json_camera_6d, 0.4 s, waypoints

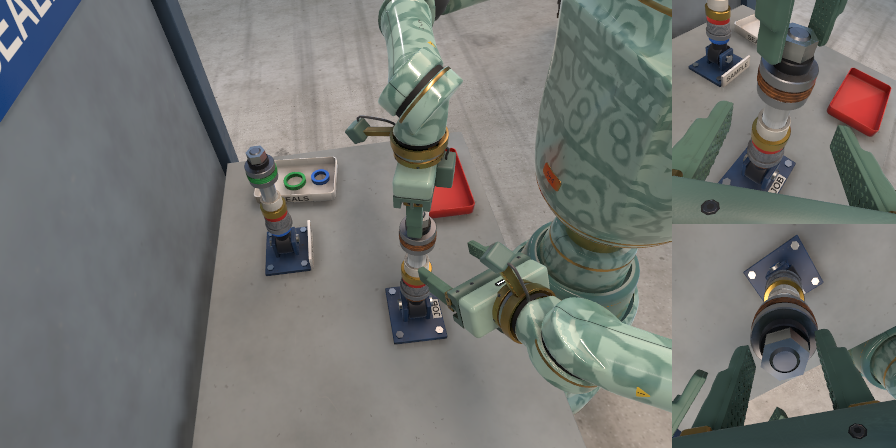R 119 -13 654, 13 64 76, 26 -76 59, 46. L 161 54 627, -37 -31 87, 88 -42 22, 74. Base. Camera 1562, -12 -63 -76
{"right": {"position": [0.119, -0.013, 0.654], "rotation": [-0.956, -0.125, 0.266, 0.264, -0.762, 0.592], "gripper": 0.046}, "left": {"position": [0.161, 0.054, 0.627], "rotation": [-0.301, -0.850, -0.433, 0.878, -0.424, 0.221], "gripper": 0.074}, "base": [0.000, 0.000, 0.000]}

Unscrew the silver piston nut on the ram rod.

{"right": {"position": [0.119, -0.013, 0.655], "rotation": [-0.357, -0.687, 0.632, 0.926, -0.350, 0.142], "gripper": 0.046}, "left": {"position": [0.160, 0.056, 0.627], "rotation": [-0.297, -0.857, -0.420, 0.883, -0.414, 0.221], "gripper": 0.074}, "base": [0.000, 0.000, 0.000]}
